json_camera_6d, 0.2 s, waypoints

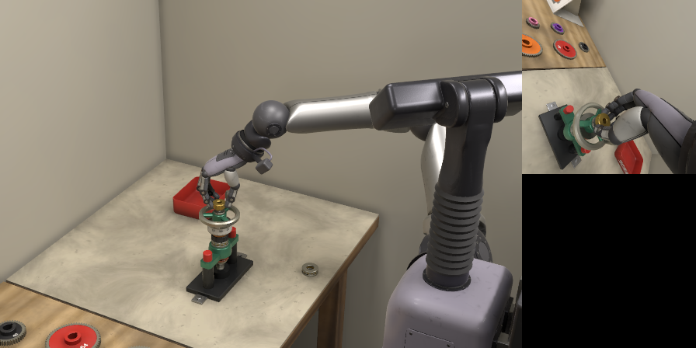R -80 54 1598, -1 88 48, -99 -7 11, 19, tips 13 23 104, 18 55 105, 3 55 105, -11 49 102. Base. Camera 1848, 1 -88 -48
{"arm": {"position": [-0.080, 0.054, 1.598], "rotation": [-0.126, 0.477, -0.870, -0.992, -0.069, 0.106], "gripper": 0.019, "thumb": [0.013, 0.023, 0.104], "index": [0.018, 0.055, 0.105], "middle": [0.003, 0.055, 0.105], "ring": [-0.011, 0.049, 0.102]}, "base": [0.000, 0.000, 0.000]}

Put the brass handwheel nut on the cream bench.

{"arm": {"position": [-0.080, 0.051, 1.597], "rotation": [-0.127, 0.479, -0.869, -0.992, -0.070, 0.106], "gripper": 0.004, "thumb": [0.015, 0.043, 0.097], "index": [0.017, 0.042, 0.102], "middle": [0.004, 0.047, 0.102], "ring": [-0.011, 0.048, 0.102]}, "base": [0.000, 0.000, 0.000]}
